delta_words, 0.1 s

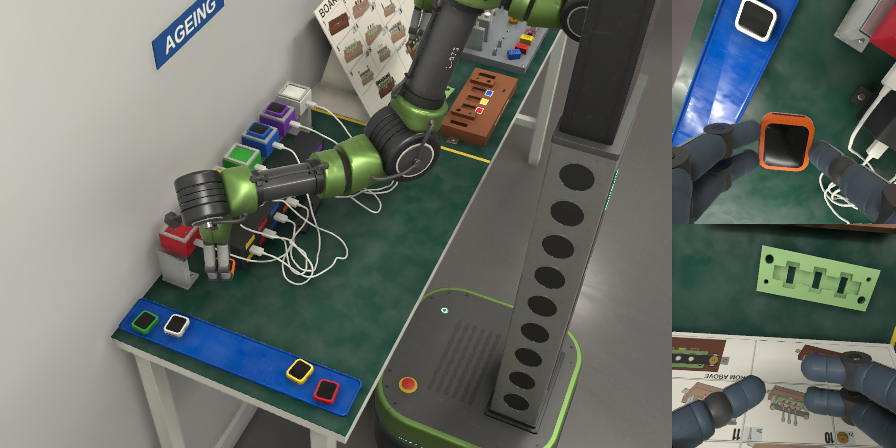R 193 1135 1699, -8 100 2, -28 0 -96, 22, tips 0 -20 130, 12 19 131, -12 19 131. L -203 1153 1013, 2 100 -2, 2 2 100, 33, tips 0 26 145, 12 -24 147, -12 -24 146. Base. Camera 1292, 0 72 69, 100 0 0

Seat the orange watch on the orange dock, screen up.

R right 1 tipaway 0 close 1t500500500i500500500m500500500 L left 1 up 8 away 19 tipnear 7 cw 19 tipleft 11 close 15t500494499i500505499m500504499 B500500500
